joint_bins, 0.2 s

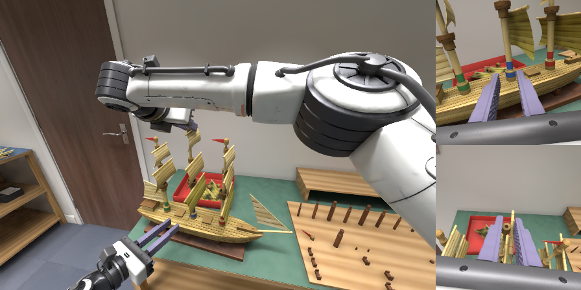R joints 120 -10 -104 59 65 -90 -89, 658 0 472, 78 -37 -50, -43 -90 -1, 20. L joints 20 38 -44 94 -38 6 79, 587 83 141, 74 -67 -9, -67 -74 0, 30. Torso joints 389. Base. Camera 161 -14 624, 91 -14 -40, -15 -99 0

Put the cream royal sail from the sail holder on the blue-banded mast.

127 129 127 130 127 128 130 0 128 128 128 128 128 128 128 59 128 128 128 128
